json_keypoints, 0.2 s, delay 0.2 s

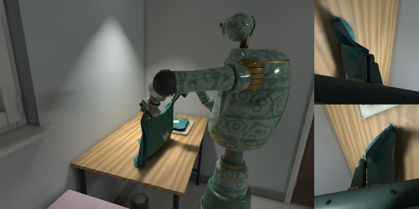R 397 -282 322, 50 -14 -85, -84 14 -52, 4. L 498 80 295, 47 -24 -85, 75 -40 53, 3. Base. Camera 165 1044 704, 25 -92 -30, -96 -26 2
{"right": {"points": [336.4, -265.0, 424.0, 406.8, -283.5, 327.9, 386.4, -280.3, 315.3]}, "left": {"points": [441.8, 109.4, 396.4, 506.8, 75.4, 300.7, 489.4, 84.7, 288.4]}, "base": [0.0, 0.0, 0.000]}

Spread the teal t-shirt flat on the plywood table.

{"right": {"points": [326.9, -263.0, 409.4, 392.2, -280.0, 309.2, 369.2, -276.2, 297.1]}, "left": {"points": [430.3, 108.6, 381.8, 490.0, 80.1, 281.1, 473.8, 87.8, 271.4]}}
